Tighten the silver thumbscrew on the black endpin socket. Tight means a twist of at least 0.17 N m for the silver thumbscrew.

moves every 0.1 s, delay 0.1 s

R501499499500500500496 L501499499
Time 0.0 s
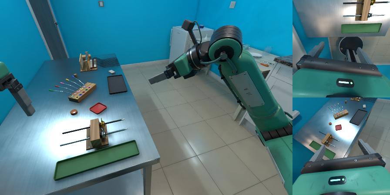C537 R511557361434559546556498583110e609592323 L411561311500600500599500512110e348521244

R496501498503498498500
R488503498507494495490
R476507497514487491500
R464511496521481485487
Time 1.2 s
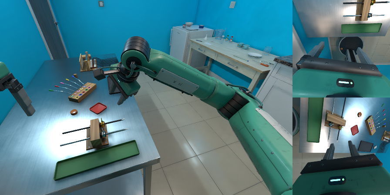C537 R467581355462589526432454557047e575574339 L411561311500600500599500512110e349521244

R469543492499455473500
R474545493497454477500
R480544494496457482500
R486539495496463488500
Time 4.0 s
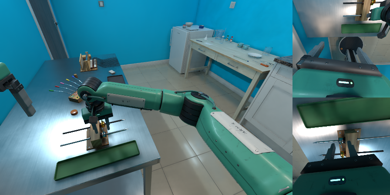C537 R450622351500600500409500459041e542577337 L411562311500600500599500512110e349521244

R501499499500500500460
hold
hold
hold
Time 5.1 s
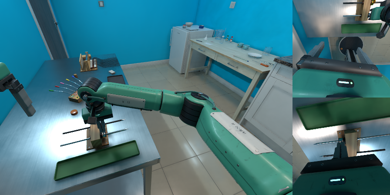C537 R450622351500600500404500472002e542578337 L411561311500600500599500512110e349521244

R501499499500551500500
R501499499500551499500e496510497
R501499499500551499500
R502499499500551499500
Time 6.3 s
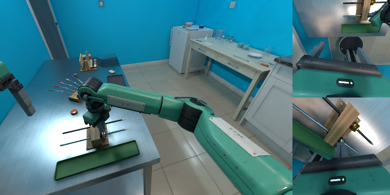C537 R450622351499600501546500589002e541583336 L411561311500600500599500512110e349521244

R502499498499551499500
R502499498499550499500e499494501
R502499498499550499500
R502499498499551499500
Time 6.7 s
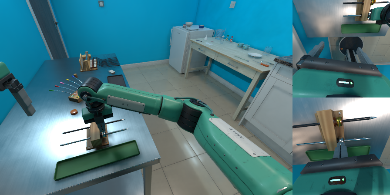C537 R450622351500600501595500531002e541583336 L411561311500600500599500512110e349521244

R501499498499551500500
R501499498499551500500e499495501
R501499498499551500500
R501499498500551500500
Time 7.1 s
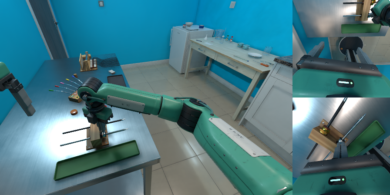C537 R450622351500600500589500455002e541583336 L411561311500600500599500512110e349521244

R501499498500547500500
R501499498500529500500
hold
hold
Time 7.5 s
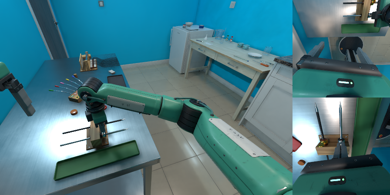C537 R450622351500600500544500410002e541584335 L411561311500600500599500512110e349521244

hold
R501499498500497500531
R501499499500493500500
R501499499500485500500
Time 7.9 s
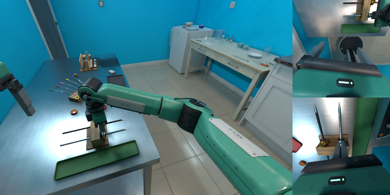C537 R450622351500600500546500411014e541584335 L411561311500600500599500512110e349521244

R501499499500476500500
R501499499500462500500
R501499500500451501500
R501499500500447501500
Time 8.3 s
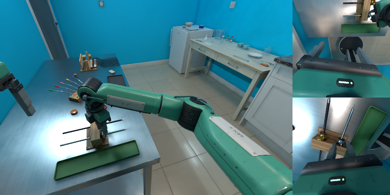C537 R450622351500600500581500441033e541582336 L411561311500600500599500512110e349521244

R501499499500446500500
R501499499500446500500
R501499499500446501500
R501499500500446501500
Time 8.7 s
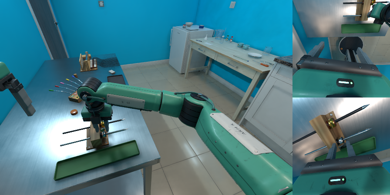C537 R450622351501600500598499520033e541578337 L411561311500600500599500512110e349521244

R501498500500446501500
R501499499500446501500
R501499499500446501500
R501499499500446501500
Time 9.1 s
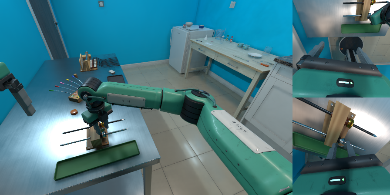C537 R450622351500600500552500586033e542575338 L411561311500600500599500512110e349521244

R501499499500447500500
R501499499500452500500
R501499499500460501467
R501499499500471501500
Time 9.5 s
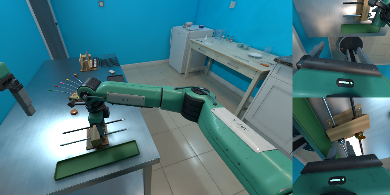C537 R450622351500600500478500598033e542573338 L411561311500600500599500512110e349521244

R502499499500482500500
R501499499500492500500
hold
hold
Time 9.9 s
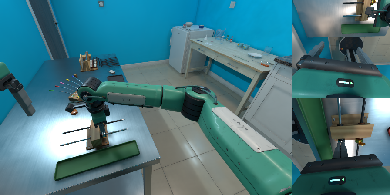C537 R450622351500600500456500590002e542572338 L411561311500600500599500512110e349521244

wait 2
R501499500500522500500e498506499
R501499500500544500500
R501499499500551500500
R501499499500551499500
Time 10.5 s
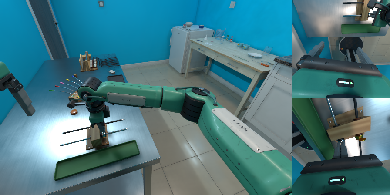C537 R450622351500600500488500599002e542574338 L411561311500600500599500512110e349521244

R501499499500551499500
R501499499500551499500
R501499499500551499500
R501499499500551499500e497508498
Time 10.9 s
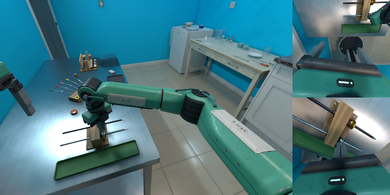C537 R450622351500600500561500579002e542575338 L411561311500600500599500512110e349521244

R501499499500551499500
R501499499500551500500
R501499499500551500500
R501498499500551500500
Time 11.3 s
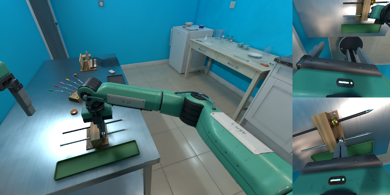C537 R450622351500600500599500513002e542578337 L411561311500600500599500512110e349521244

R501498499500552499500
R501498499500552499500
R501498499500551500500e496511497
R501498499500547500500
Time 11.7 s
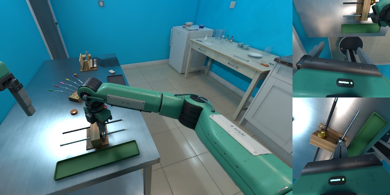C537 R450622351500600500579500438002e541581336 L411561311500600500599500512110e349521244

R501498499500529500500
R501498499500510500500
hold
hold
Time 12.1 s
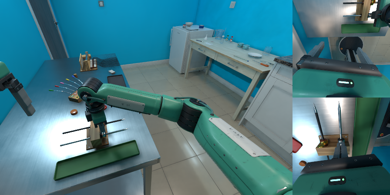C537 R450622351500600500543500410002e541584336 L411561311500600500599500512110e349521244

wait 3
R501497499
hold
hold
R501497499500498500531
R501497499500494500500
R501499499500485500500
R501500500500476500500
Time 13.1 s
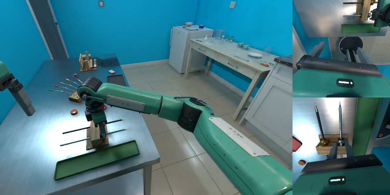C537 R450622351500600500547500412033e541583336 L411561311500600500599500512110e349521244

R502500500500463500500
R501499499500451501500
R501499499500447501500
R501499499500446500500
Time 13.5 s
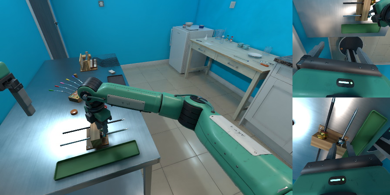C537 R450622351500600500586500450033e541581336 L411561311500600500599500512110e349521244

R501499499500446500500
R501499499500446501500
R501498499500446501500
R501499499500446501500
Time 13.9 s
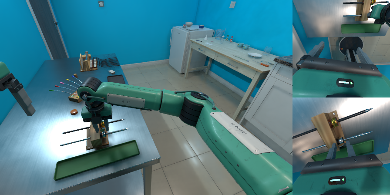C537 R450622351500600500596500530033e542577337 L411561311500600500599500512110e349521244

R501499499500446501500
R501499500500446500500
R501499499500446500500
R501499499500447501500e500499500
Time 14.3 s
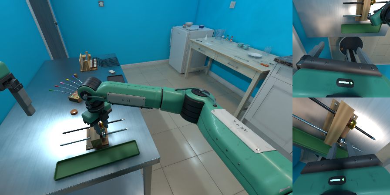C537 R450622351500600500543500590033e542574338 L411561311500600500599500512110e349521244

R502499499500452501500
R502499499500460501467
R501499499500471500500
R501499499500482500500
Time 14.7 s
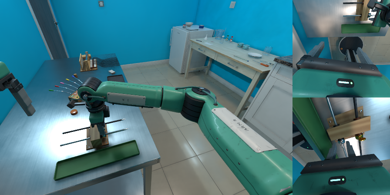C537 R450622351500600500472500596024e542573338 L411561311500600500599500512110e349521244

R501499499500492500500
hold
hold
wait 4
R501500499500521500500
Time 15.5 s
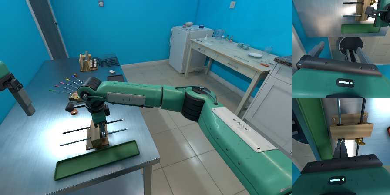C537 R450622351500600500457500590002e542572338 L411561311500600500599500512110e349521244

R501500499500543500500
R501500499500551500500
R501500499500551500500
R501500499500551499500e498509498
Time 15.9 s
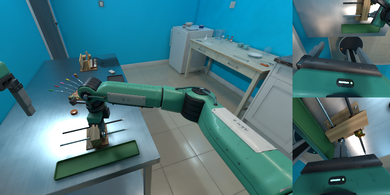C537 R450622351500600500507500600002e542573338 L411561311500600500599500512110e349521244

R501500499500552499500
R501499500500551499500
R501499500500551500500
R501499500500551500500
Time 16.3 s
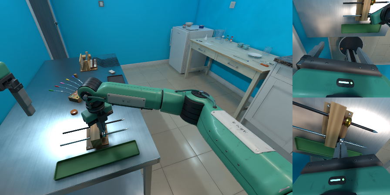C537 R450622351500600500575500566002e542576337 L411561311500600500599500512110e349521244

R501499500500552499500
R501499500500552499500
R501499500500551500500
R501499500500551500500e498512497
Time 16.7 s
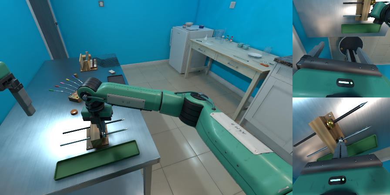C537 R450622351500600500600500493002e541578337 L411561311500600500599500512110e349521244

R501499500500551500500
R501499500500551500500
R501499500500548500500
R502499500500530500500
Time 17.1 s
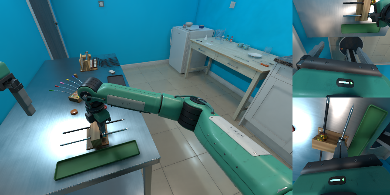C537 R450622351500600500566500425002e541582336 L411561311500600500599500512110e349521244

hold
hold
R502499499500500500500
hold
hold
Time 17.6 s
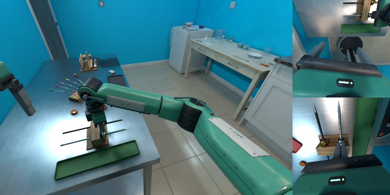C537 R450622351500600500543500410002e541584336 L411561311500600500599500512110e349521244

R502499499500497500531
R502499500500493500500
R501499499500485500500
R501499499500475500500
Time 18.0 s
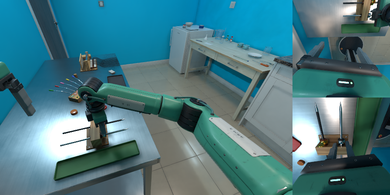C537 R450622351500600500550500413033e541583336 L411561311500600500599500512110e349521244

R501499499500462500500
R501499499500451501500
R501499499500447501500
R501499499501446501500
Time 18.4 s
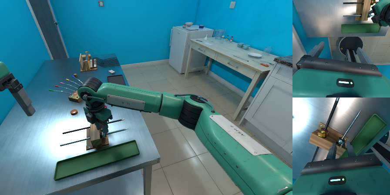C537 R450622351500600500591500459033e541581336 L411561311500600500599500512110e349521244

R501499499500446501500
R501499499500446501500
R501499500500446501500
R501499499500446500500
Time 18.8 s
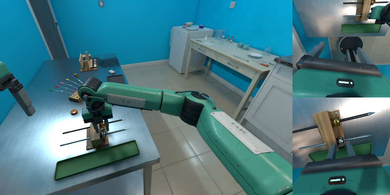C537 R450622351500600500592500539033e542577337 L411561311500600500599500512110e349521244

R501499499500446500500
R501499499500446501500
R501499499500446501500
R501499499500447501500
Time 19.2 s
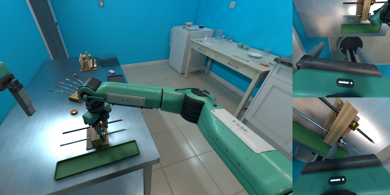C537 R450622351500600500533500594033e542574338 L411561311500600500599500512110e349521244

R501499499500452501500
R501499499500460501467e499500500
R501498500500471500500
R501499500500482500500
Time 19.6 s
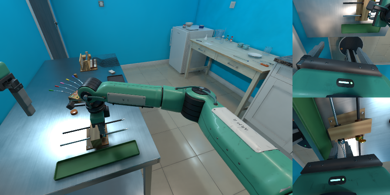C537 R450622351500600500467500594013e542572338 L411561311500600500599500512110e349521244

R501499499500492500500
hold
hold
R501499499500522500500
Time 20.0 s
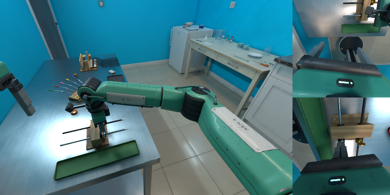C537 R450622351500600500456500590002e542572338 L411561311500600500599500512110e349521244

R501499499500543500500
R501499499501550500500
R501499499501551499500
R501499499500552499500e497509498
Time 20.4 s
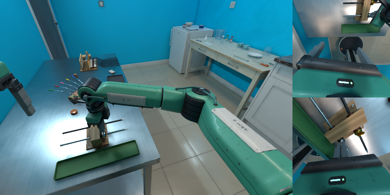C537 R450622351500600500516500599002e542573338 L411561311500600500599500512110e349521244

R501499499500552500500
R501499499500551500500
R501499499500551499500
R501499499500551499500
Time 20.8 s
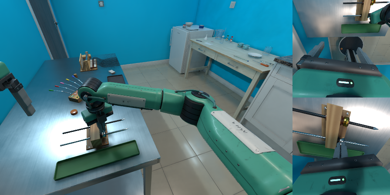C537 R450622351500600500582500558002e542576337 L411561311500600500599500512110e349521244

R501499499500551500500
R501499499500551500500
R501499499500552500500
R501499499499552499500
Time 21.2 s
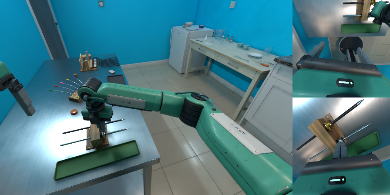C537 R450622351500600500599500484002e542578337 L411561311500600500599500512110e349521244

R501499499499549499500
R501499499500538500500e496508498
R501499499500484500500
hold
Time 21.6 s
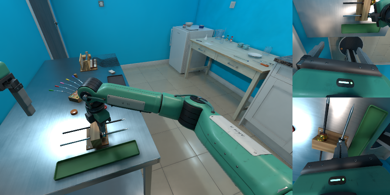C537 R450622351500600500576500435002e541581336 L411561311500600500599500512110e349521244

hold
hold
hold
R501499499500508500500
R501499499500515500500
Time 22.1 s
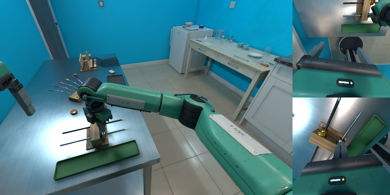C537 R450622351500600500588500452002e541580337 L411561311500600500599500512110e349521244

R501499499500511500500
hold
R501499499500502500500
hold
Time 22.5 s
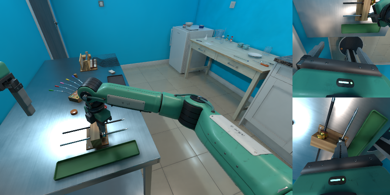C537 R450622351500600500581500441002e541581336 L411561311500600500599500512110e349521244

R501499499500501500540
R501498499500501500540
R501496499500501500540
R501492499500500500523
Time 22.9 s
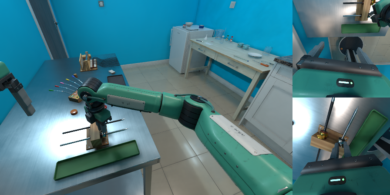C537 R450622351500600500580500441027e541581336 L411561311500600500599500512110e349521244

R501487499501500501500
R501478499506500506500
R501471500511500510500
R503465498512500513500
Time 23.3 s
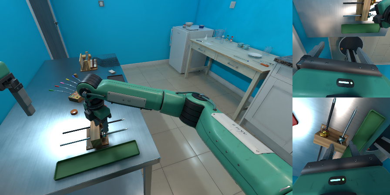C537 R450616351496600504580505441050e543578337 L411561311500600500599500512110e349521244

R505462496513500514500
R508463493513500513500
R509465491513500513500
R511469489513500514500
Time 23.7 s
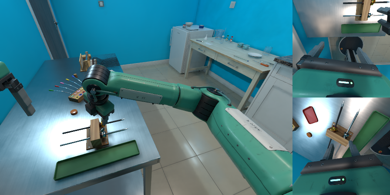C537 R452601350477594523576533444050e554574339 L411561311500600500599500512110e349521244

R512473488513500514500
R512478488513500513500
R510482490513500513500
R507486493513500514500
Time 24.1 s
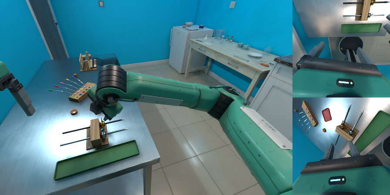C537 R456589345458581541567558454050e566573340 L411561311500600500599500512110e349521244

R505490495513500513500
R503495497508500508500
hold
hold
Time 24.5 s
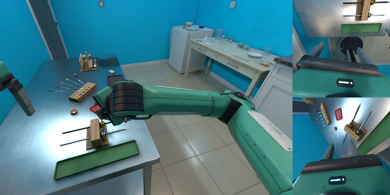C537 R458584343445564554555576465050e573578339 L411561312500600500599500512110e349521244

hold
hold
hold
hold
